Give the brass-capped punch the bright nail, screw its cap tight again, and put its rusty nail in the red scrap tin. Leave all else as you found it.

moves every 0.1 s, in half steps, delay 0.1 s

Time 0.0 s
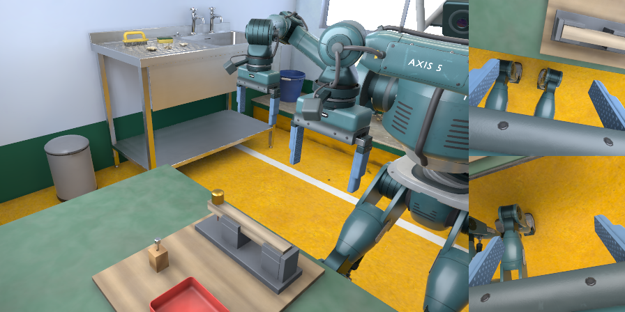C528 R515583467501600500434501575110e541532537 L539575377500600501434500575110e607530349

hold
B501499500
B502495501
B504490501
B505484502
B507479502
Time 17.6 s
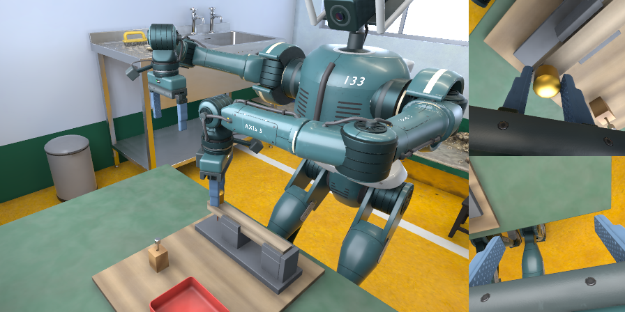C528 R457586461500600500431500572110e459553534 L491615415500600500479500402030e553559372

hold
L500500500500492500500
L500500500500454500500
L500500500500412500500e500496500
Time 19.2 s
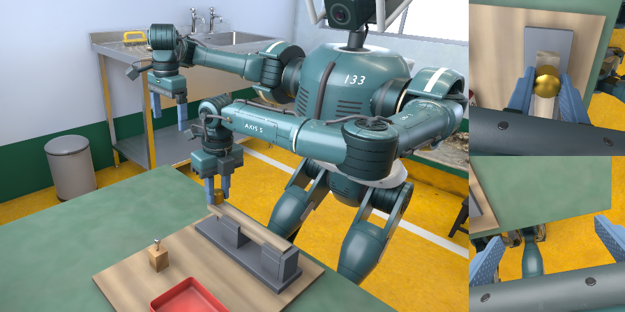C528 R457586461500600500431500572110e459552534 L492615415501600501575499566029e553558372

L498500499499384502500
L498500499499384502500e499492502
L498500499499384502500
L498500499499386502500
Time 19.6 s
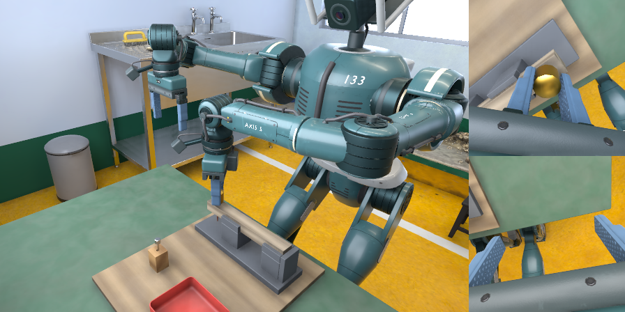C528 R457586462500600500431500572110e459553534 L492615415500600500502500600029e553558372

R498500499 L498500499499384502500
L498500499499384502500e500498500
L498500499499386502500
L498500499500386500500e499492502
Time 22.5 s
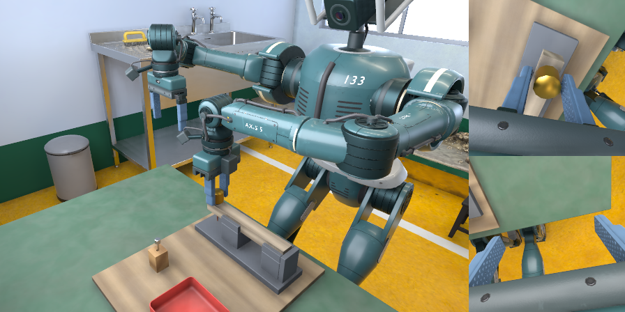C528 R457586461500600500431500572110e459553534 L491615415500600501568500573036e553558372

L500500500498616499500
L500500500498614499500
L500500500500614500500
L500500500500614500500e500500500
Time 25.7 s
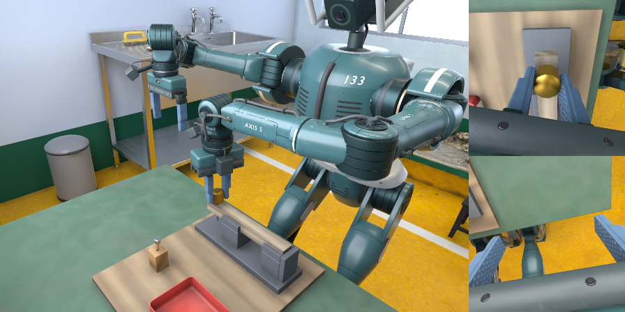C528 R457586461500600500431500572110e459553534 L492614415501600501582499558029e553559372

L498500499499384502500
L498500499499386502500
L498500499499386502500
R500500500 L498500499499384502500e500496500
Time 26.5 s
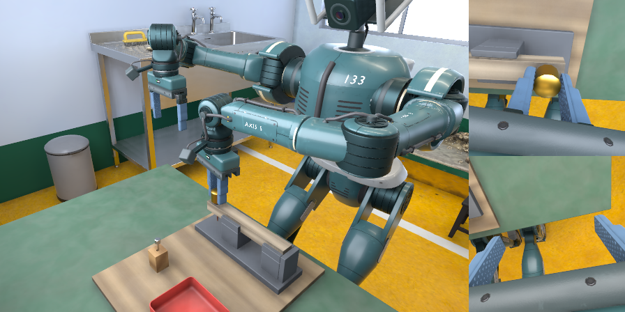C528 R457586461500600500431500572110e459552534 L492614415500600501435500576029e553557372

L500500497500386500500
L500500497500384500500e499492502
L500500497500386500500
L500500497499392502510
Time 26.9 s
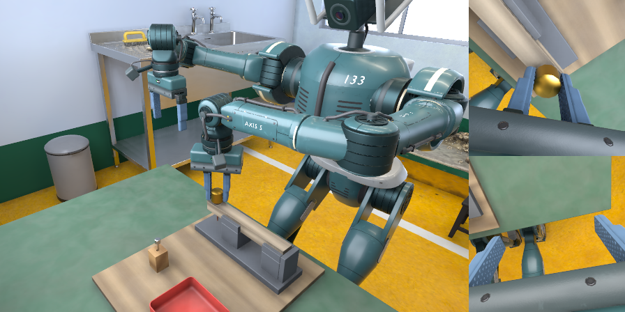C528 R457586461500600500431500572110e459553534 L491614415500600501400500502029e553556372

L501500498500430500507
L501500498500474500500
L500500500500496500500
hold
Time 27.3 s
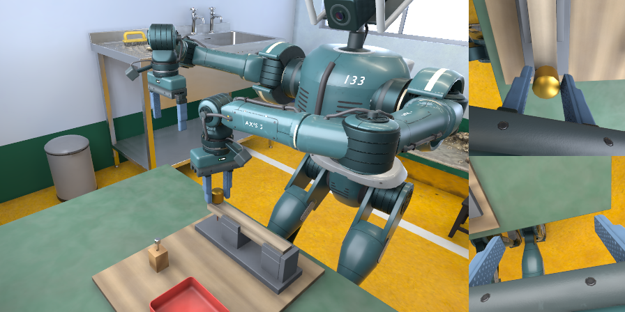C528 R457586461500600500431500572110e459553534 L492614415500600500412500453036e553556372

hold
L500500500500546500500
L499500502500594500500
L500502500500614500500e500498500
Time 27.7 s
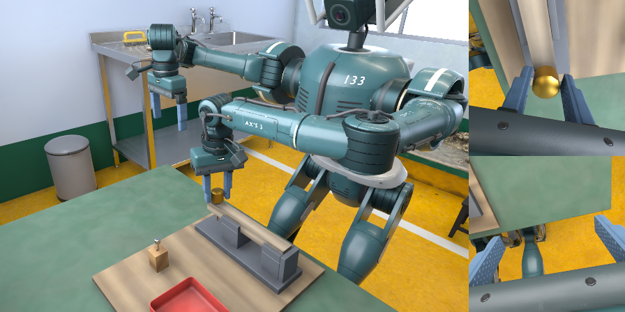C528 R457586461500600500431500572110e459553534 L491614415500600500404500473036e553556372

L500502500500614500500
L500500500500614500500
L502500501500616500500
L500500500500614500500
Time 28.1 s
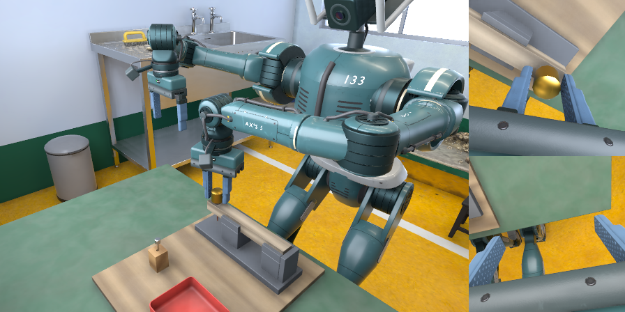C528 R457586461500600500431500572110e459553534 L491614415500600501415500553036e553557372

L500500500498614499500e499500502
L500500500498614499500
L500500500500616500500
L500500500500614500500e500498500
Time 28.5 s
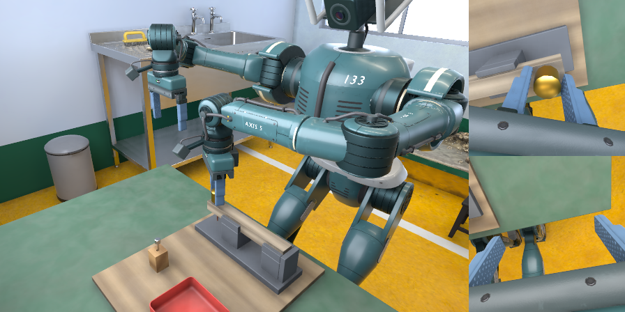C528 R457586461500600500431500572110e459552534 L491614415500600500482500598036e553557372

L500500500500614500500
L500498500500616500500
L500500500500616500500
L500500500500614500500e500500500
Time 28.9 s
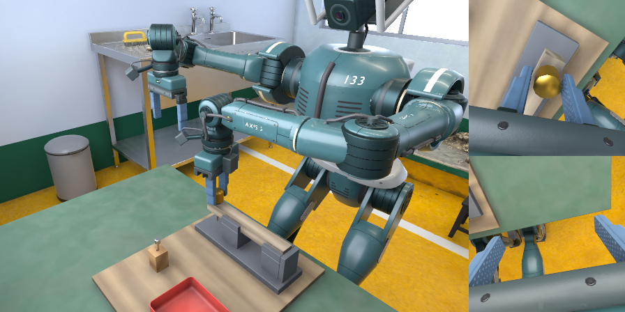C528 R457586461500600500431500572110e459553534 L491614415500600501561500580036e553558372

L500500500498614499500
L500500500498614499500
L500502500500616500500e500502500
L500500500500616500500
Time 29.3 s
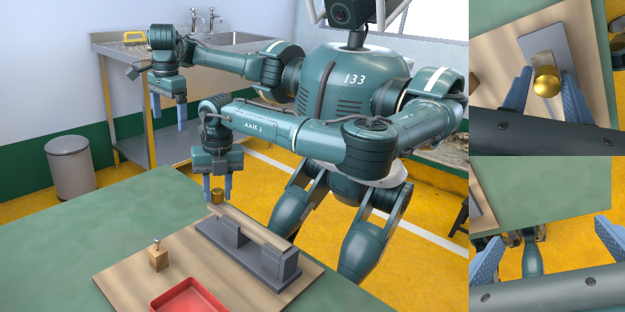C528 R457586461500600500431500572110e459552534 L491614415501600500600499509036e553559372

L500500500500614500500
L499500502500614500500
Re500502500 L500500500500614500500e500496500
L500500500500614500500
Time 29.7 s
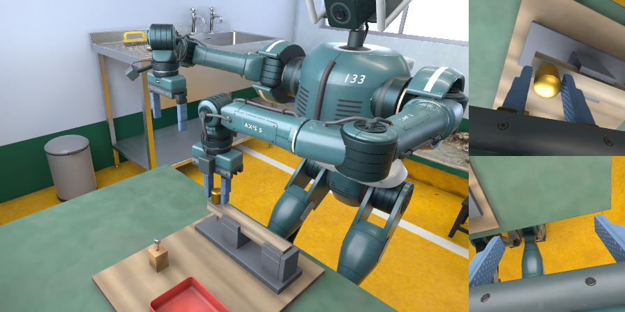C528 R457586461500600500431500572110e459552534 L491614415500600500574500432036e553559372

L500500500500616500500
L500500500500614500500
L500500500500608500500e500500500
L500500500500570500500
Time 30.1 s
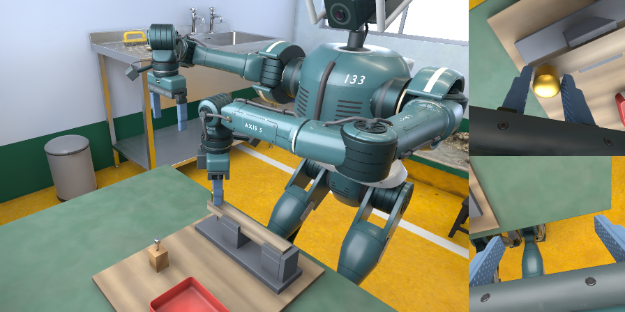C528 R457586461500600500431500572110e459552534 L491614415500600500500500400036e553559372

hold
L500500500500504500500
L500500500500500500464
hold
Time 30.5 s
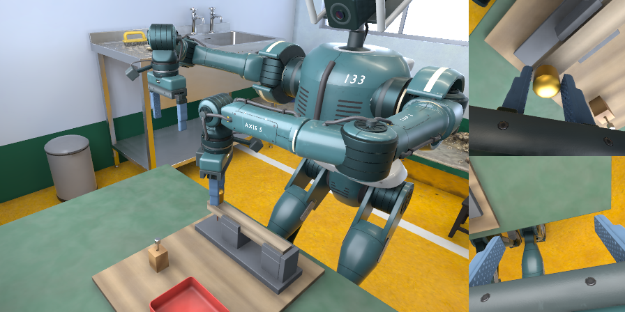C528 R457586461500600500431500572110e459552534 L491614415500600500479500402036e553559372

hold
hold
L500500500500492500500
L500500500500454500500
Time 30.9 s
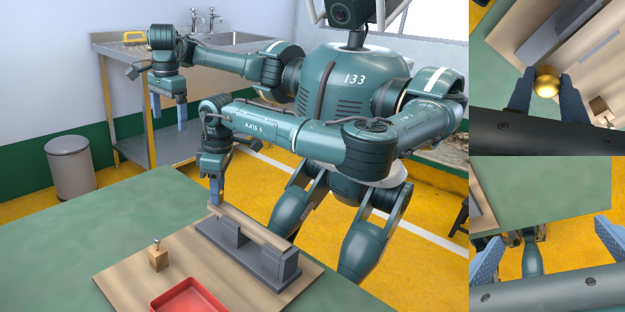C528 R457586461500600500431500572110e459552534 L491614415500600500480500402029e553559372

L500500500500412500500e499496502
L500500500500390500500
L500500500500386500500
L500500500502384501500e501500498
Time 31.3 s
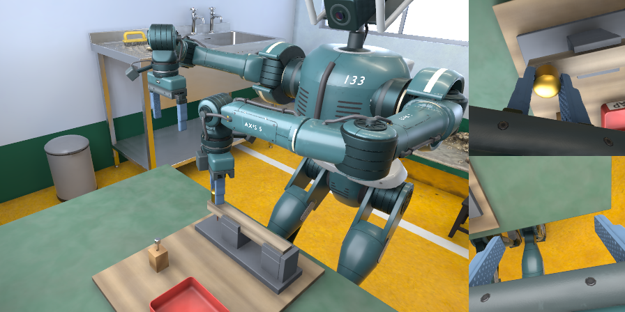C528 R457586461500600500431500572110e459553534 L491614415500600500541500409029e552559372

L500500500502386501500
L500500500502384501500
L500500500502386501500e501498498
L500500500502384501500
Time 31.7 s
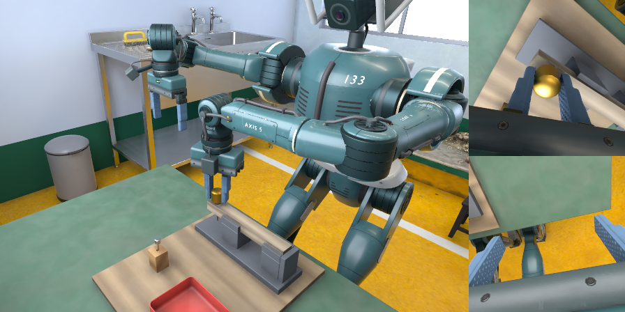C528 R457586461500600500431500572110e459552534 L492614415500600500595500469029e553559372

L500500500500384500500
L500500500500386500500e499494502
L500500500499386502500
L500500500499386502500
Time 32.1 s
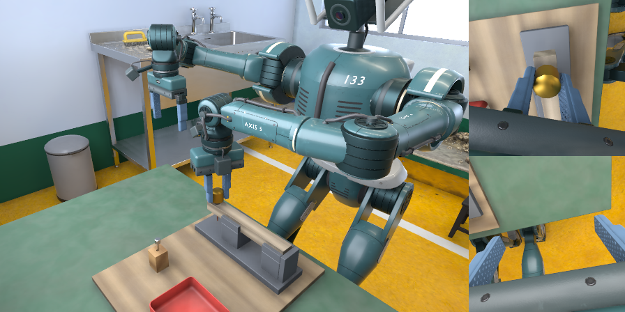C528 R457586461500600500431500572110e459553534 L492614415501600500587499549029e553558372

L498500499502384501500
L498500499502386501500e501496498
L498500499500384500500
L498500499499386502500
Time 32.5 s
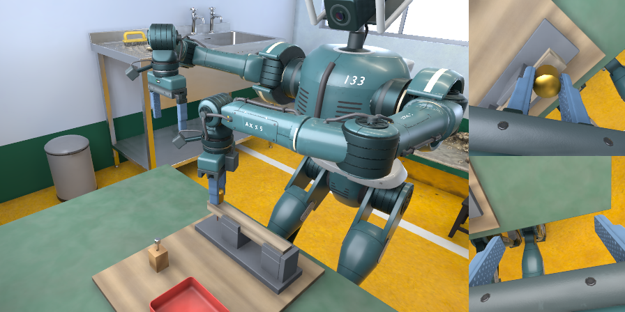C528 R457586461500600500431500572110e459553534 L492614415500600501523499597029e553558372

L498500499499384502500
L498500499500386500500e499492502
L498500499500384500500
L498500499499384502500
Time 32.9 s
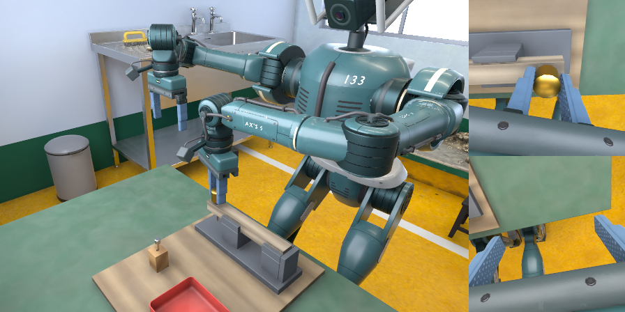C528 R457586461500600500431500572110e459553534 L492614415500600501443499582029e553557372

L498500499499386502500
L498500499500386500500e499492502
L498500499500384500500
L500500497500384500500
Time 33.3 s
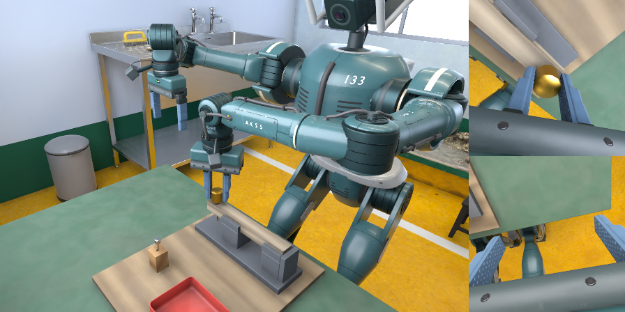C528 R457586461500600500431500572110e459552534 L491614415500600501401500513029e553556372

L500500497500394500510
L501500498499432502507
hold
L499500502500496500500
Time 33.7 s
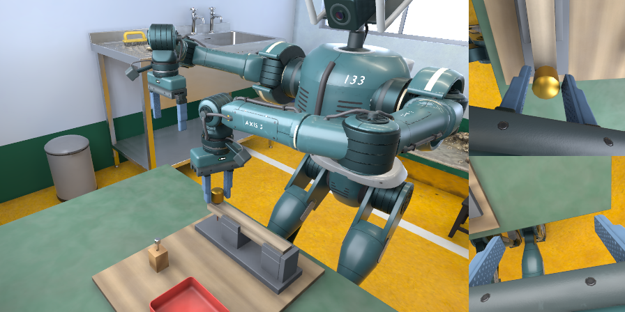C528 R457586461500600500431500572110e459552534 L492614415500600500412500453036e553556372

hold
hold
hold
L502500501500546500500e500498500
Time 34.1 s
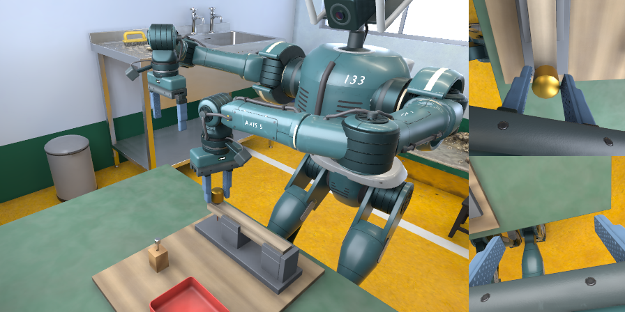C528 R457586461500600500431500572110e459552534 L491614415500600500412500453036e553556372

L500500500500592500500
L500500500500614500500
L500500500500614500500e500500500
L500500500500614500500
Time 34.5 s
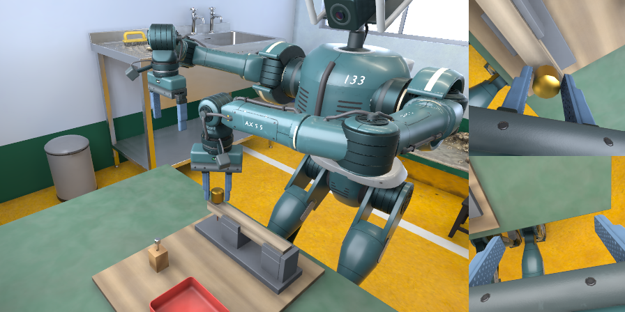C528 R457586461500600500431500572110e459552534 L491614415500600501401500514036e553557372

L500500500498616499500
L500500500498614499500
L500500500500614500500e500498500
L500500500500614500500
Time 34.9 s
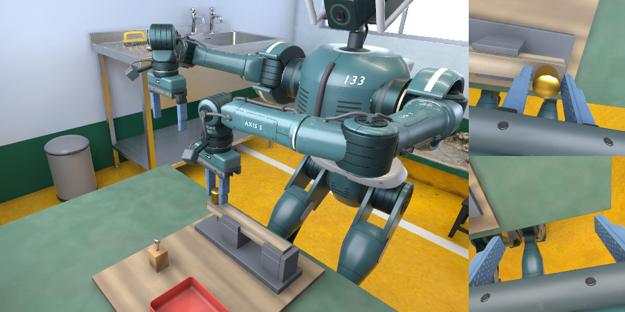C528 R457586461500600500431500572110e459553534 L491614415500600500444500583036e553557372

L500500500500614500500
L500500500500614500500
L500500500500616500500e500498500
L500500500500616500500
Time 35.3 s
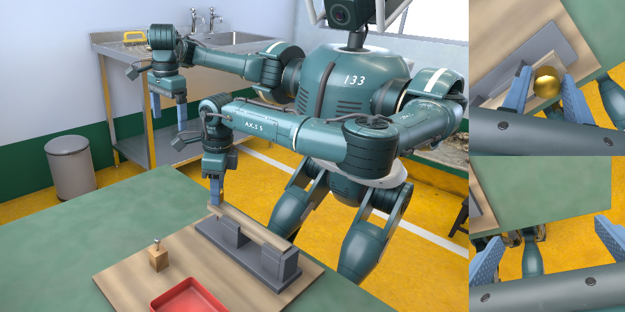C528 R457586461500600500431500572110e459553534 L491614415500600501523500597036e553558372

L499500502498616499500
L500500500498614499500
L500500500500614500500e500498500
L500500500500614500500
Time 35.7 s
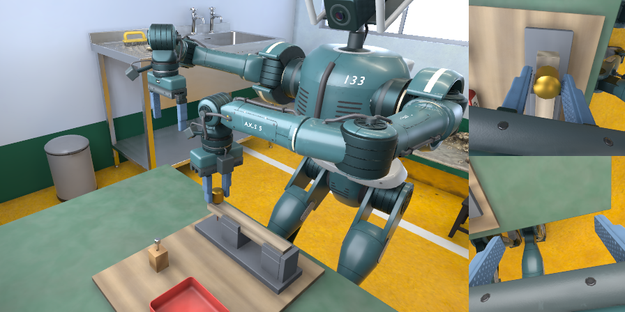C528 R457586461500600500431500572110e459553534 L491614415500600500587500549036e552558372

L500500500500616500500
L500500500500616500500
L500500500500614500500e500502500
L500500500500614500500
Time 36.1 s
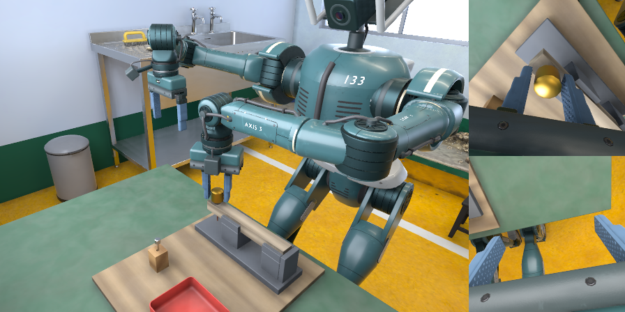C528 R457586461500600500431500572110e459553534 L491614415500600501595500468036e553559372

L499500502500614500500
L500500500500614500500e500500500
L500500500500614500500
L500500500500616500500
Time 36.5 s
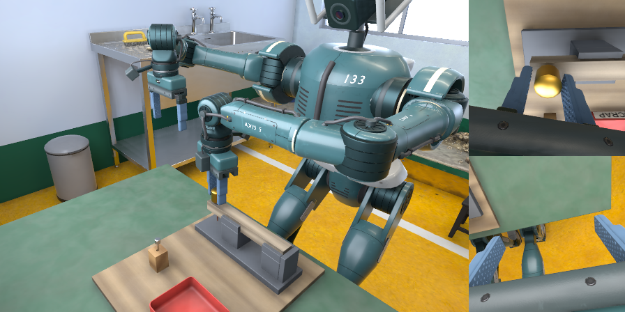C528 R457586461500600500431500572110e459552534 L491614415500600500540500408036e552559372

L500502500500608500500e499498502
L500500500500568500500
L500500500500526500500
hold
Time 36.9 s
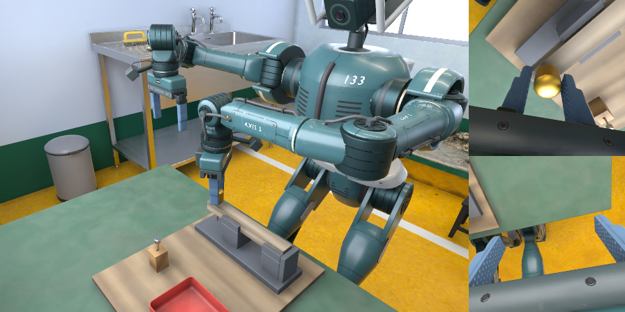C528 R457586461500600500431500572110e459553534 L491614415500600500480500402036e552559372

L500500500500500500464
hold
hold
hold
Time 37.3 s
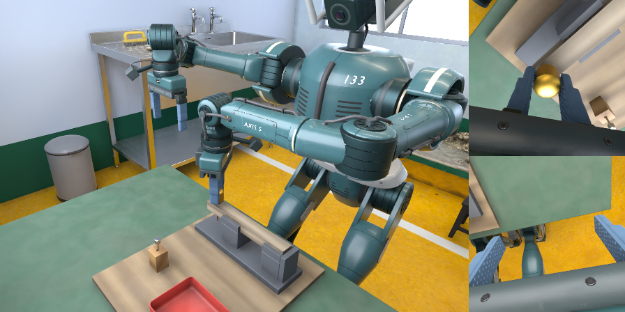C528 R457586461500600500431500572110e459552534 L491614415500600500479500402029e552559372

L500500500500492500500
L500500500500454500500
L500500500499412502500
L500500500500390500500e500498500
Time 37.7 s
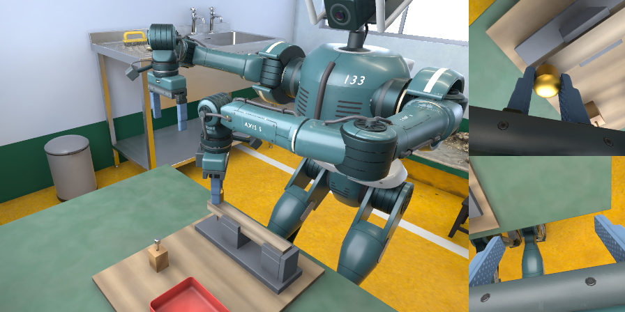C528 R457586461500600500431500572110e459552534 L491614415500600500501500400029e552559372

L500500500500386500500
L500500500500384500500
L500500500500386500500e499494502
L499500502500384500500
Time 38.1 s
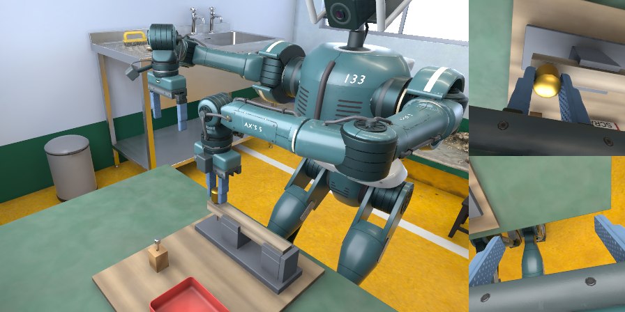C528 R457586461500600500431500572110e459552534 L491614415500600500574500433029e552559372

L499500502500384500500
L499498502499384502500
L500500500500386500500
L500500500500386500500e500496500
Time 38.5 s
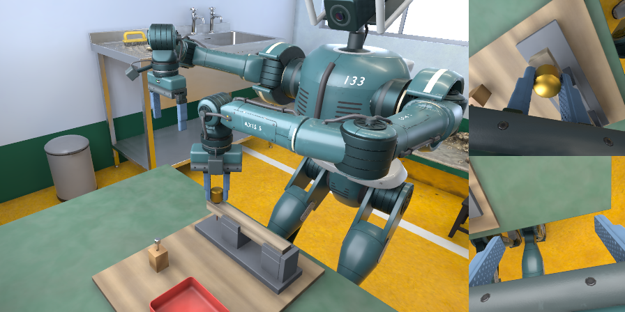C528 R457586461500600500431500572110e459553534 L491614416500600500599500510029e552558372

L501500498500386500500
L500500500500384500500
L500500500500384500500e499492502
L500500500500386500500
